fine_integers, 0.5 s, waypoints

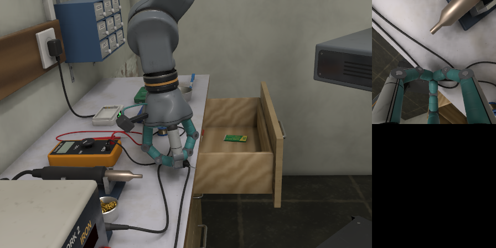R 237 543 206, -10 -1 -100, 90 -42 -8, 4, tips 0 -10 131, 6 2 131, -12 6 131. Camera -267 898 552, 73 -56 -39, -63 -77 -7
23667,54294,20644,-26092,-16669,1394,417,0,-1015,13109,636,206,13139,-1210,578,13121

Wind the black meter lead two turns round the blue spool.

22240,51346,20635,-22534,-21490,1496,0,0,-266,12592,-516,-286,12167,96,-60,12210
